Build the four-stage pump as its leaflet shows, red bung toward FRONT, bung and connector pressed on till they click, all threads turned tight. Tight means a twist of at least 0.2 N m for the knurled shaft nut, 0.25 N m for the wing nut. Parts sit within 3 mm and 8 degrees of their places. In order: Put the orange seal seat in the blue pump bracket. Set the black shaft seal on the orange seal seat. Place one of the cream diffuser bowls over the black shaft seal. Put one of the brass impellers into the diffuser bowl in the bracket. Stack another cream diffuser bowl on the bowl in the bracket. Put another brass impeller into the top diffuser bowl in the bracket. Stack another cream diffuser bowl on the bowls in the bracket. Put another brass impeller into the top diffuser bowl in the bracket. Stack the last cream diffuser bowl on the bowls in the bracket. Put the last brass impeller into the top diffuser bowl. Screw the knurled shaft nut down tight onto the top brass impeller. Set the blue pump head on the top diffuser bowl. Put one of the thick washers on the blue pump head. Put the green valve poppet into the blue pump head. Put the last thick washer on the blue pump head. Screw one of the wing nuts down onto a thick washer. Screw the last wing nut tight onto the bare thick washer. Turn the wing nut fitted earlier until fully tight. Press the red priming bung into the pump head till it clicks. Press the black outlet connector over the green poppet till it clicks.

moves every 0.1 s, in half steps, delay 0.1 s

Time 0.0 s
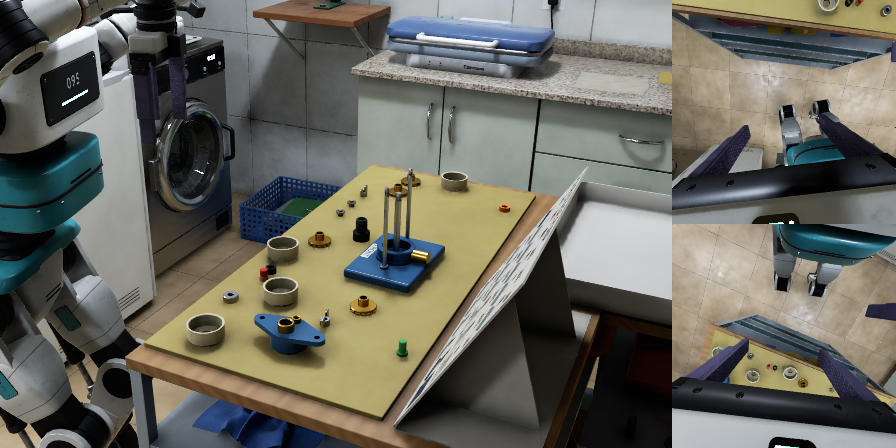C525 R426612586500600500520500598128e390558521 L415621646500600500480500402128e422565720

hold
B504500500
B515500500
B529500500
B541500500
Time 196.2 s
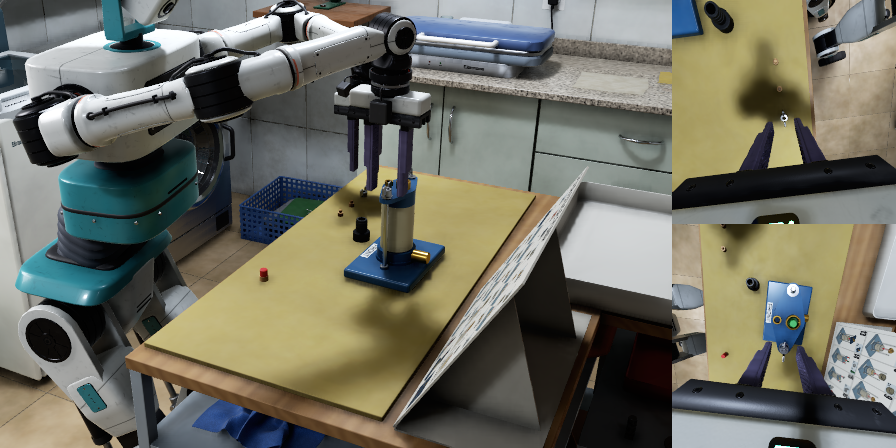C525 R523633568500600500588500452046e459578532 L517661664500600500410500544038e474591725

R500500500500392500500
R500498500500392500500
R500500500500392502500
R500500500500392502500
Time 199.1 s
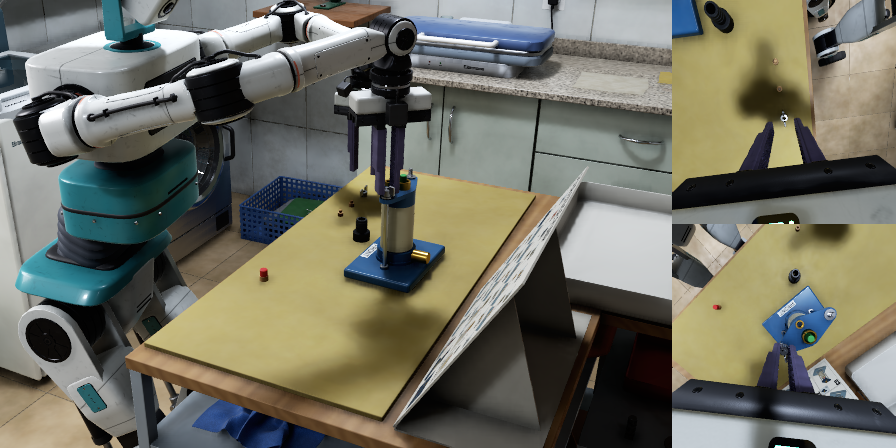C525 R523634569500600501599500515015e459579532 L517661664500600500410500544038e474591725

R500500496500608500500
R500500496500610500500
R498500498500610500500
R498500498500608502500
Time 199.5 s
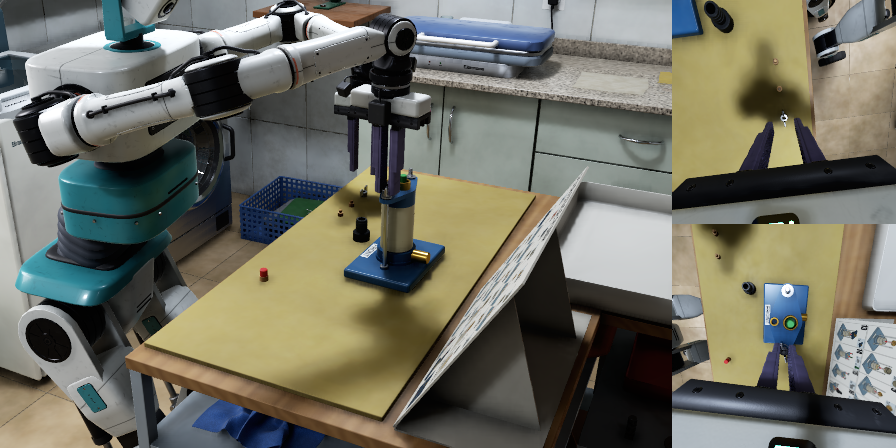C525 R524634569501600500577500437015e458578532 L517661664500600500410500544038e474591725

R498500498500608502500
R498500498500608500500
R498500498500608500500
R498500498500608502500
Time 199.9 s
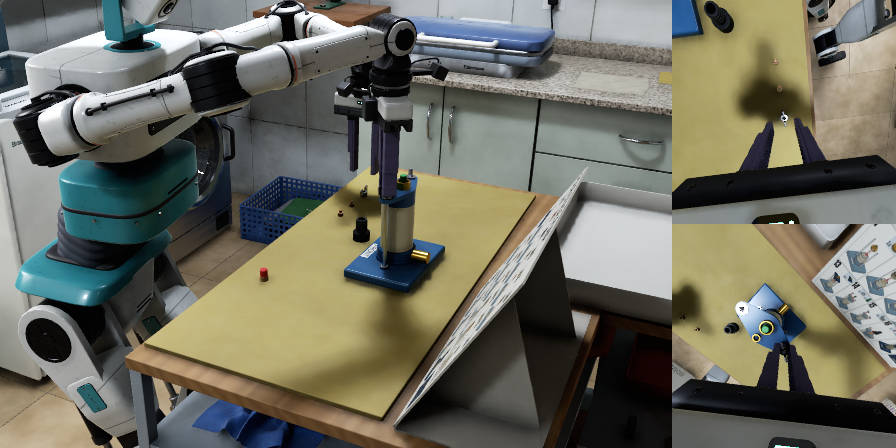C525 R524634569501600500505500400015e458576532 L517661664500600500410500544038e474591725

R498500498500608502500
R498500498500608500500
R498500500500608500500
R498500500500608502500e496484508
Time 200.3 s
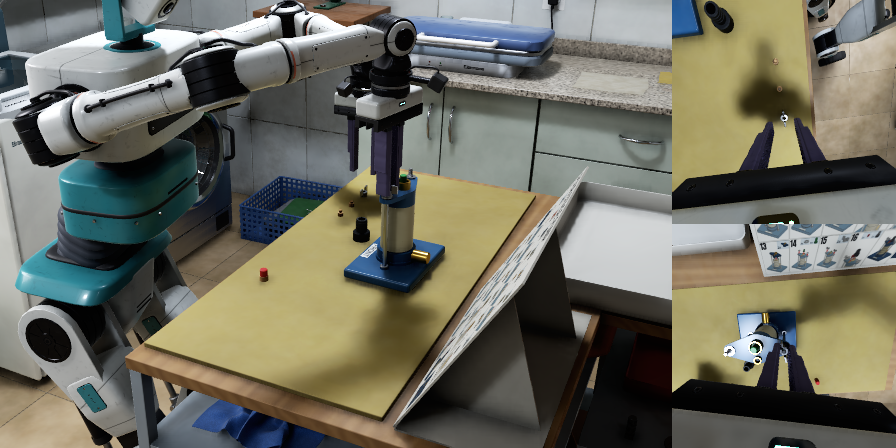C525 R524634568501600500437501422015e458575532 L517661664500600500410500544038e474591725

R498500500500608502500
R498500500500608500500
R498500500500608500500
R500500500500608502500
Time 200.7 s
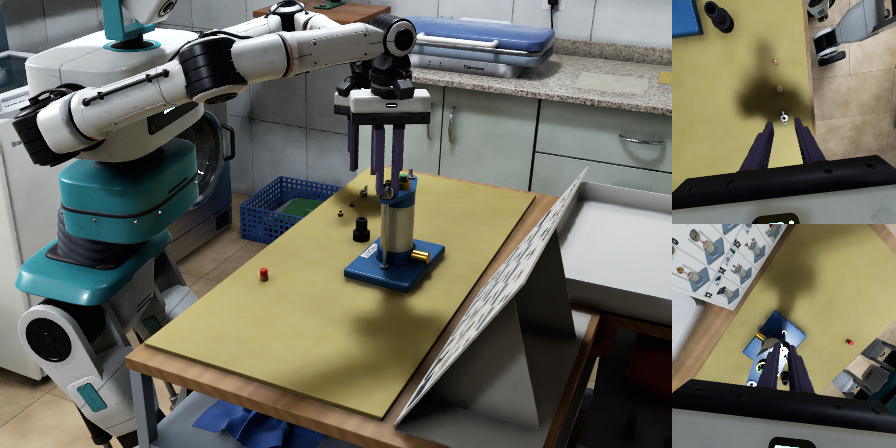C525 R523634568501600500400501505015e457572533 L517661664500600500410500544038e474591725

R500500500500608502500
R500500500500600500531
R500500500500560500500
hold
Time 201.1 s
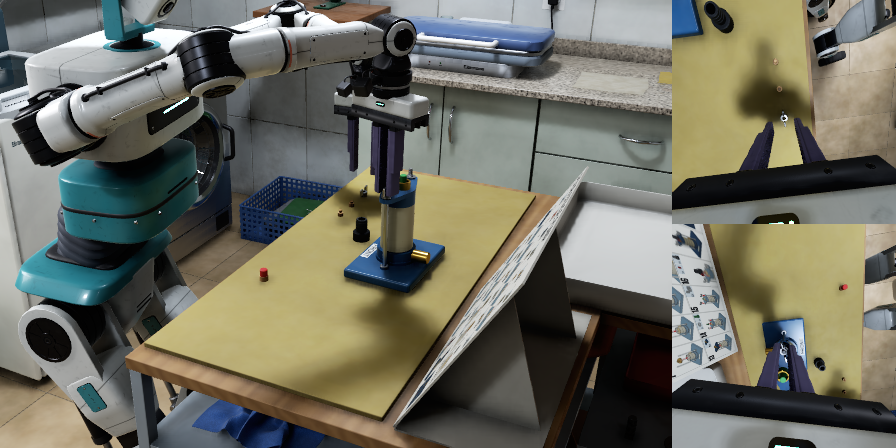C525 R523634568500600500431500572015e456570535 L517661664500600500410500544038e474591725

hold
hold
hold
hold
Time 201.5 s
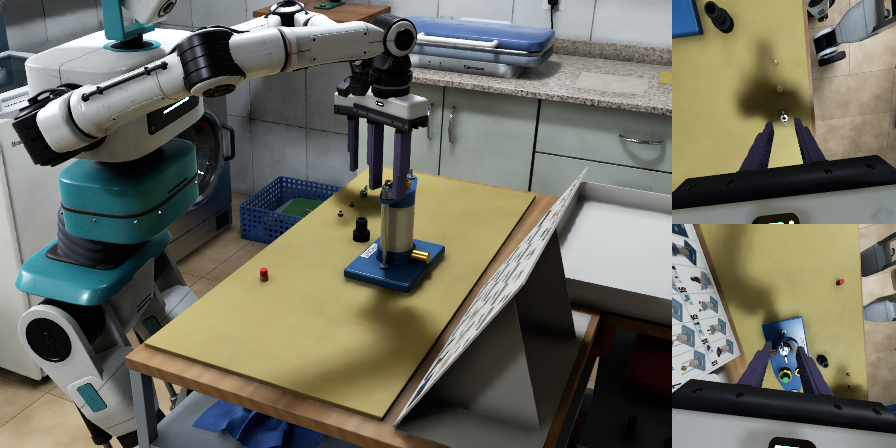C525 R523634568500600500433500574046e456569535 L517661664500600500410500544038e474591725

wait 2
L500516500500502500500
L500532500500504500500
L500544502
L498546502
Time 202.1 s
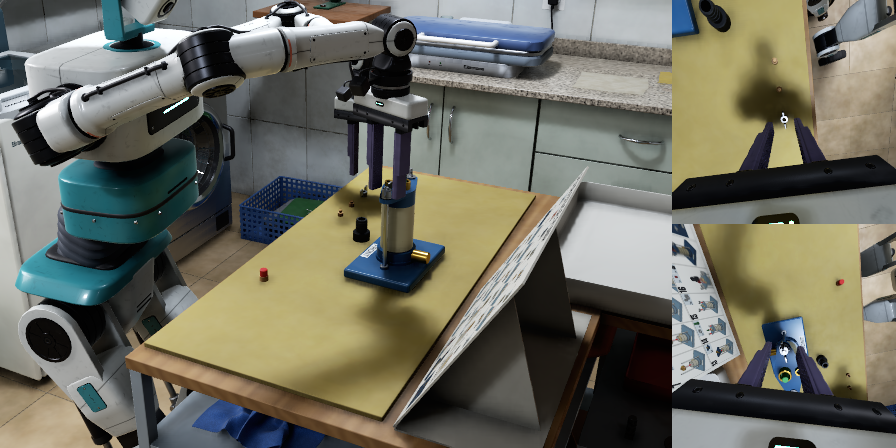C525 R523634568500600500433500574046e456570535 L517665664500600500411500545038e474592725

L498538500
L500528500
L500518500
L502508500500500500461
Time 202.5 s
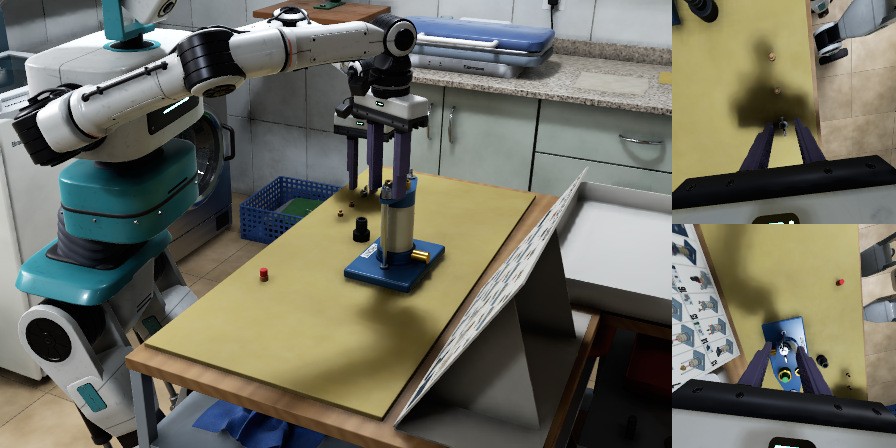C525 R523634568500600500433500574046e456570535 L517673664500600500411500545038e475595725

L500504500
hold
hold
hold
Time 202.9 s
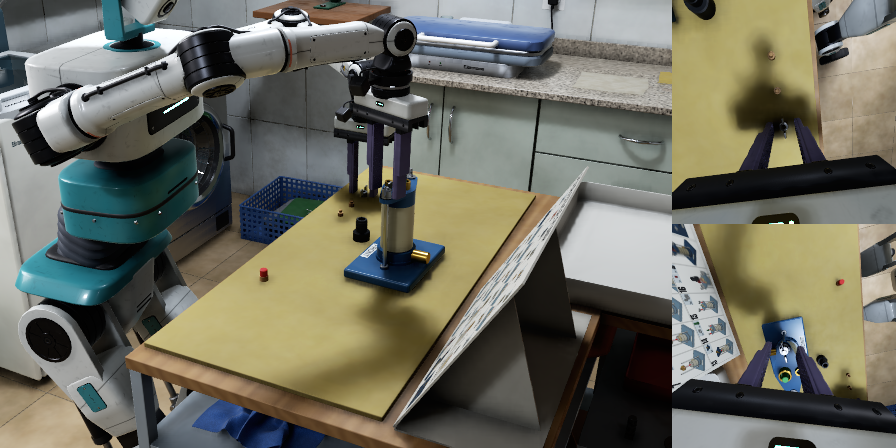C525 R523634568500600500433500574046e456570535 L517675664500600500411500545035e475595725

hold
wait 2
R500496500 L502496498
R500476500 L504476490500496500500
R496454500500498500500 L506454476500492498500
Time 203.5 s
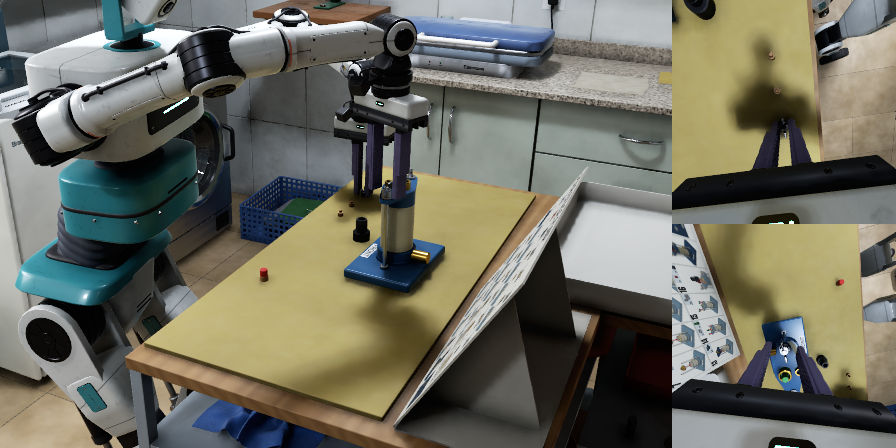C525 R523633568500600500433500574046e456569535 L517674664500600500411500545016e475595725

R478454502500486500500 L513440454500486498500
R458466503500472500484 L519432436502480500500
R432484503500460500500 L525432422502476502500e545458435
R410502504500452500500 L528434417500476500500
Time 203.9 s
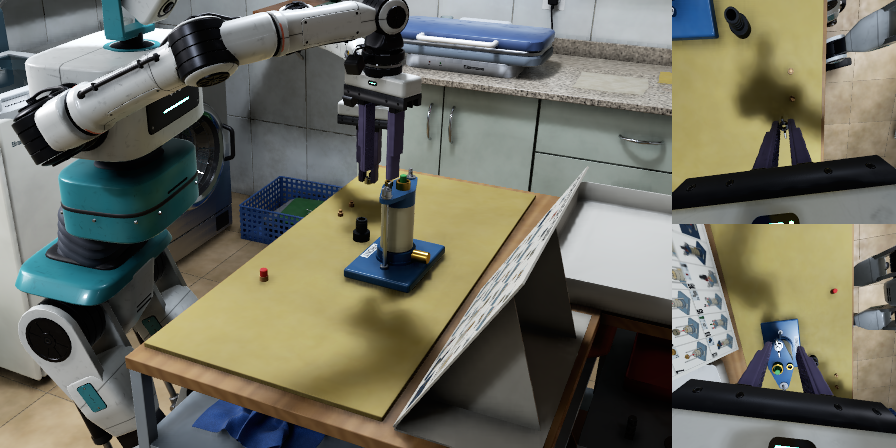C525 R519625569500600500425500566046e453564533 L520662654500600500406500535016e480590718

R408528504500450500500 L528436417498476500500
R416552504500450502500 L526438416498476500500
R420570506502452504500 L528440415500476500500
R422576504502452504500e483518456 L528438415500476498500
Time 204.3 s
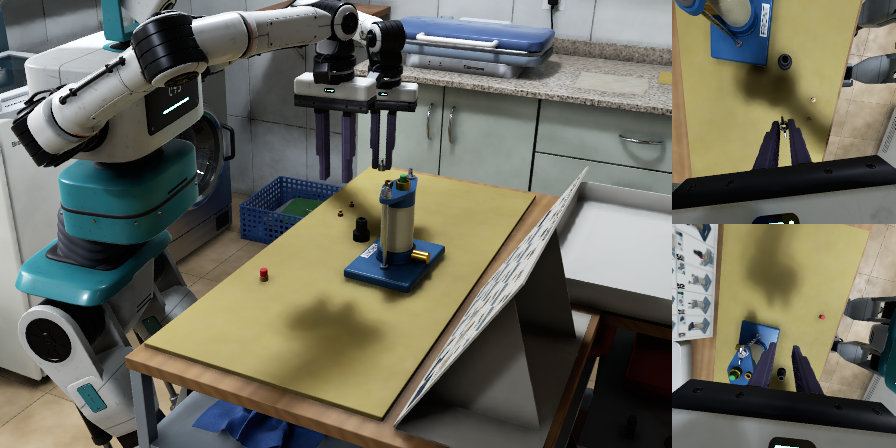C525 R499630570501600499406502534030e444562518 L526647636499600500401499517016e489582701

R422578504500450502500 L528438417500476498500
R424576507500450502500 L528438417500476498500
R428574505500450502500 L528444417500476498500
R434572503500452502500 L525450422500476498500
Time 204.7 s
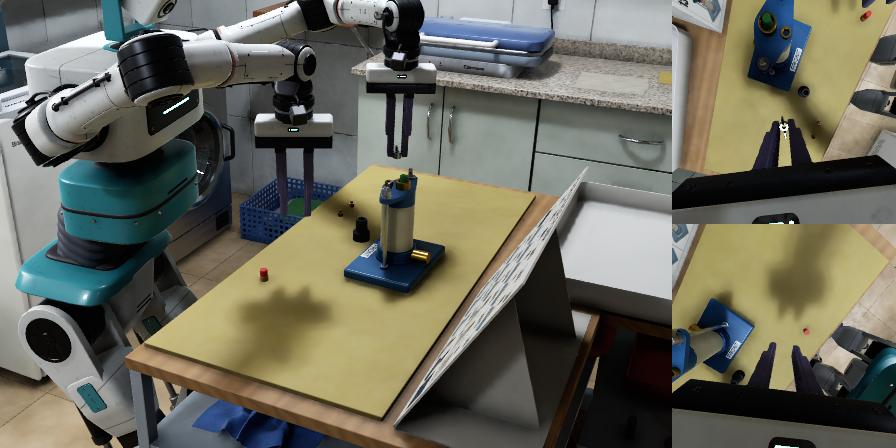C525 R482647571500600500400500496030e441567509 L532633617499600501400499498016e493575680

R452558503502452500500 L519464438498476498500
R472542503502454500500 L515480456498478498500
R488522502500472502500 L508494478500488500500
L504500494500496500500
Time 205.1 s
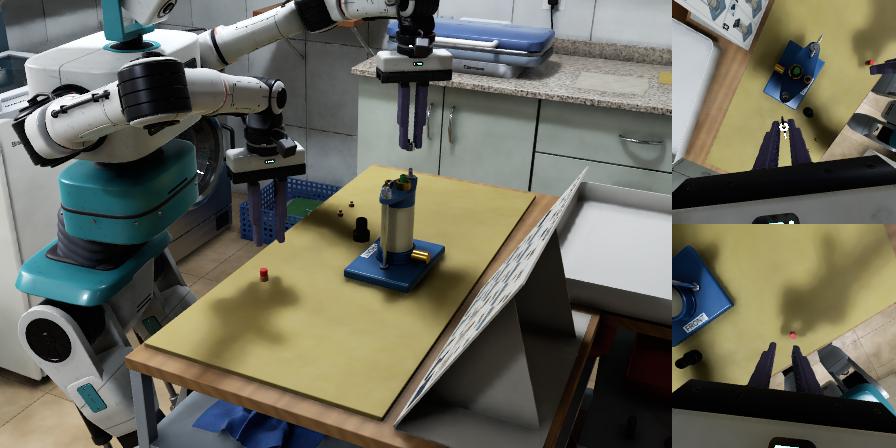C525 R471661572501600500409501460030e442573505 L536625602500600500402500480016e493572662

R500500500500500500500
hold
B500500499
B500500490
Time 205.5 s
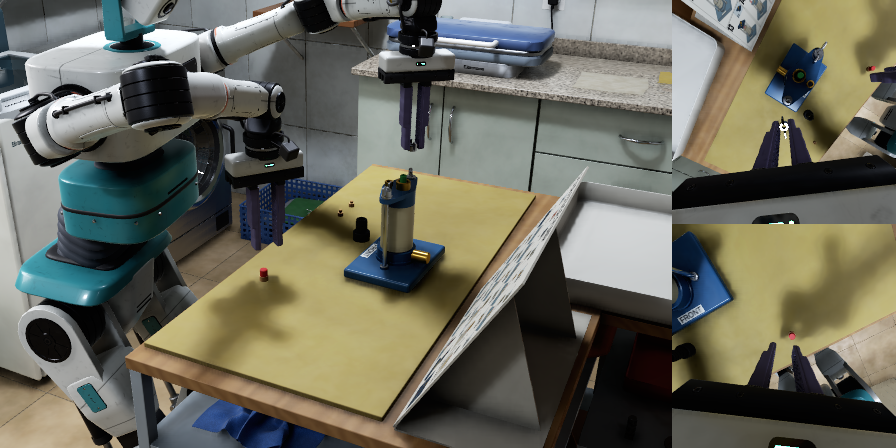C525 R470661572500600500410500456030e442573505 L537625602500600500402500478016e493572661

B500500478
L498500496 B500500472
B500500478
L500500502
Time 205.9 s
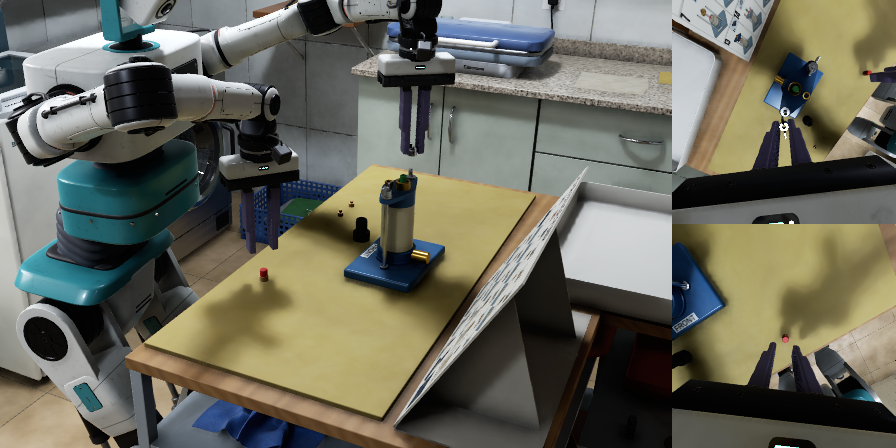C525 R469661568500600500408500460030e436573503 L536625595500600500402500482016e495572655

hold
hold
hold
R500500500
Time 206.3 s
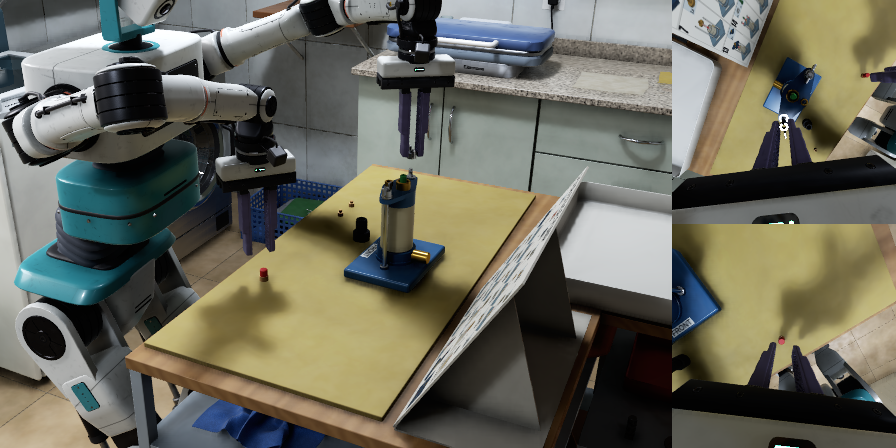C525 R467661566500600500407500463030e434573502 L536625592500600500401500485016e496572653

hold
hold
hold
L500514500500490500500
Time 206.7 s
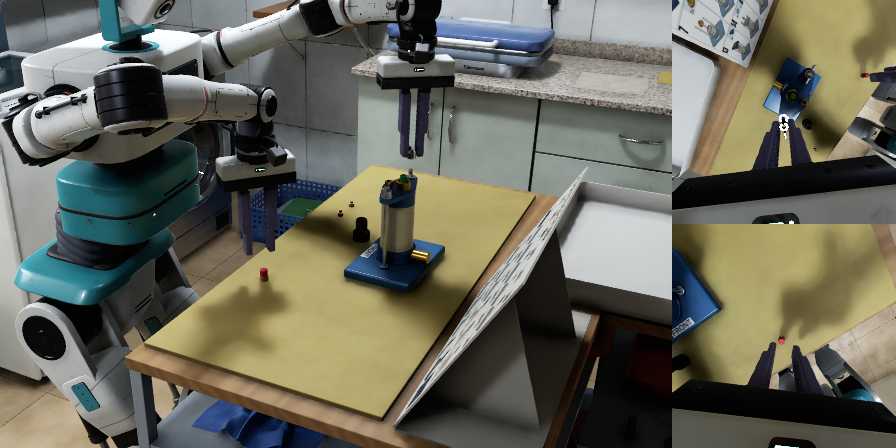C525 R467661566500600500407500463030e434573502 L536625591500600500401500485016e496572653

L500528498500480500500
L500528500500484500500
L500522500500492500500
L500518500
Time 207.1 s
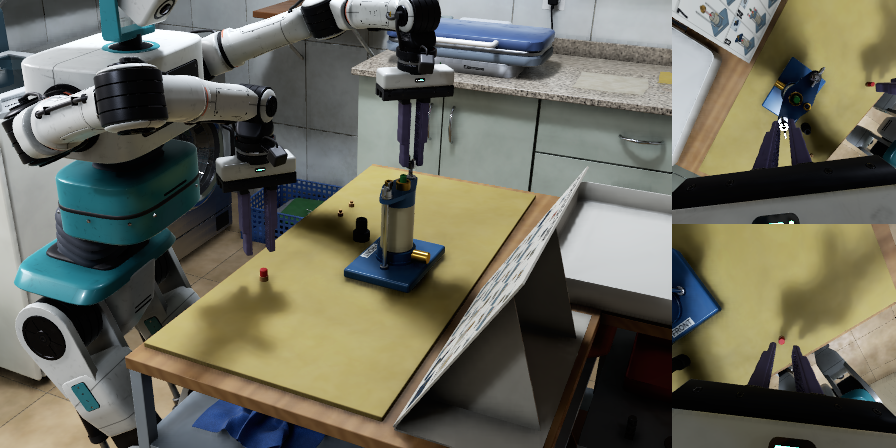C525 R467661566500600500407500463030e434573502 L535630591500600500403500475016e497574654

L500516500500506500500
L500510500500546500500
L500502500500588500500
L500500498500606500500
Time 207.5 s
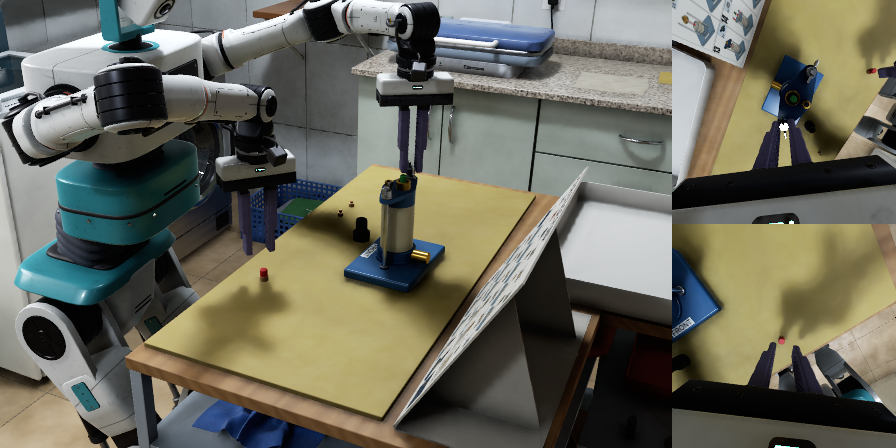C525 R467661567500600500407500463030e434573502 L536633591500600500400500499016e497575655

L500500498500608500500
L500500498500608500500
L500500498500608500500
L500500498500608500500
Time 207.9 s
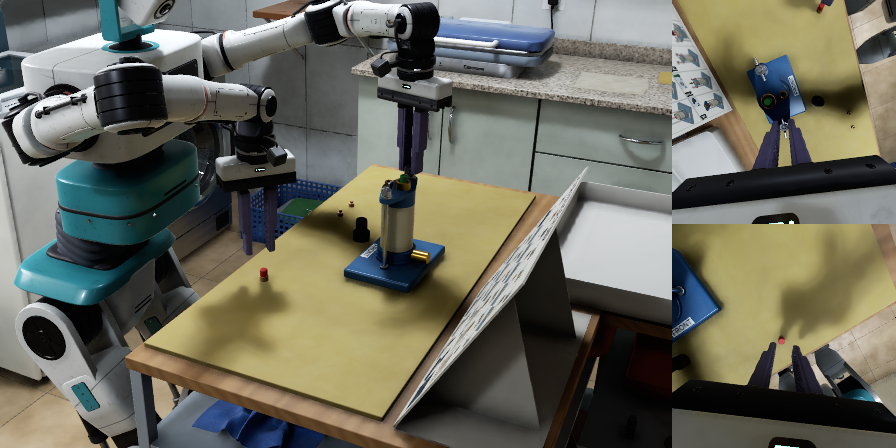C525 R467661567500600500407500463030e434573502 L536633591500600500432500573016e498577655

L500500498500608502500
L500500498500608502500
L500500498498608500500
L500500498498608500500
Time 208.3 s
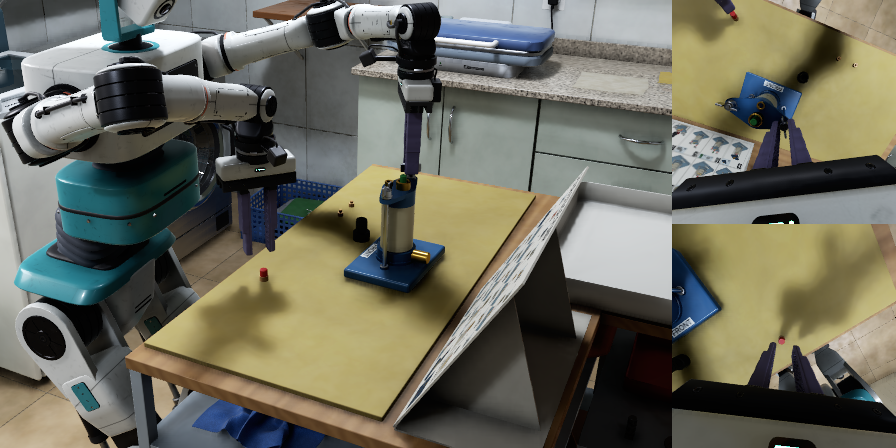C525 R467661566500600500407500463030e434573502 L536633591500600500508500600016e499579655

L500500498500608500500
L500500498500608500500
L500500498498608500500
L500500498498608500500
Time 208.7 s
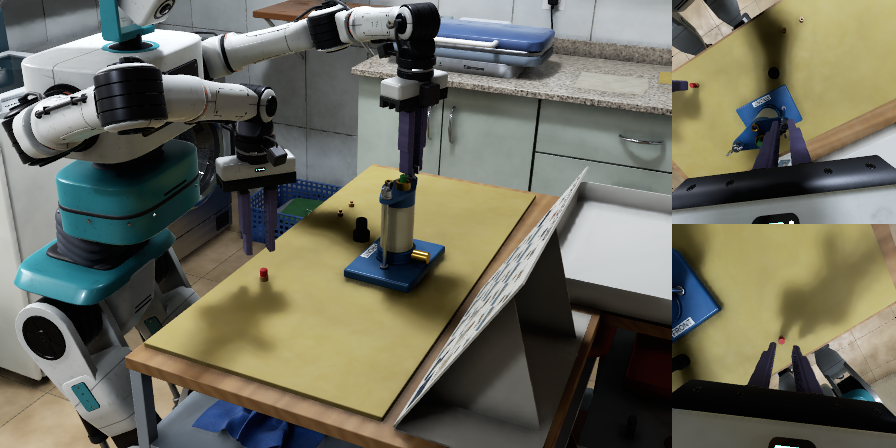C525 R467661567500600500407500463030e434573502 L536633591500600500579500561016e499581655

L500500498500608500500
L500500498500608500500
L500500498498608500500
L500500498498608500500
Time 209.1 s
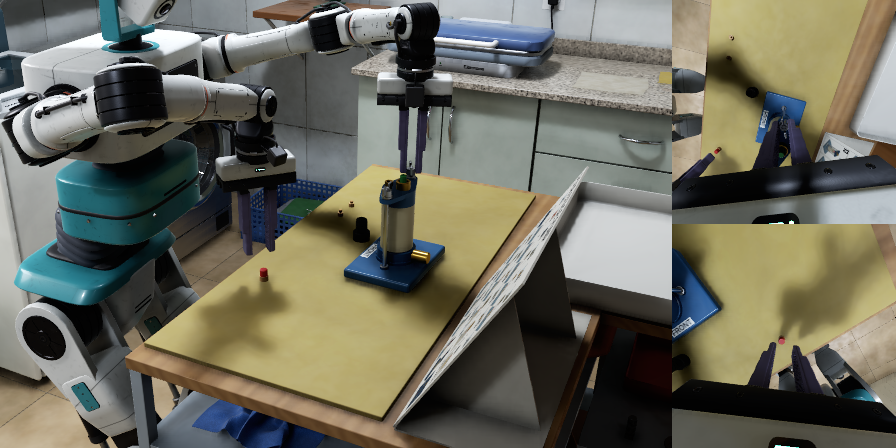C525 R467661567500600500407500463030e434573502 L536633591500600500598500482016e500582655

L500500498500608500500
L500500498500608500500
L500500498500608500500
L500500498500608500500
